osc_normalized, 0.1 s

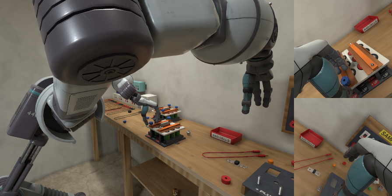R 582 -637 312, 0 0 -100, 100 0 0, 119, tips 21 -14 152, 30 130 154, 6 130 155. L 559 -101 118, 13 -4 -99, -97 18 -14, 45, tips 22 -18 153, 34 -84 155, 9 -84 154. Base. Camera -54 -834 464, 60 77 -20, 78 -62 -3

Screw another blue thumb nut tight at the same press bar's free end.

[0.000, 0.000, 0.000, 0.000, 0.000, 0.000, -1.00, 0.000, 0.000, 0.000, 0.000, 0.000, 0.000, 0.000, 0.000, 0.000, -0.021, 0.000, -0.009, -0.007, 0.076, 0.162, 0.40, 0.001, -0.020, 0.000, 0.000, 0.000, 0.000, 0.000, 0.000, 0.000, 0.000, 0.000, 0.000]
